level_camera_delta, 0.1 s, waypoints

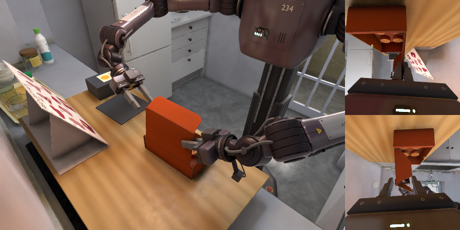R -102 444 604, 61 49 -63, 67 10 73, 50. L 40 478 449, -68 47 56, -68 -11 -73, 5. Camera 711, 0 64 77, 100 1 0

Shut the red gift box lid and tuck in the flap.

R591461506560500536500 L522512523466500532495
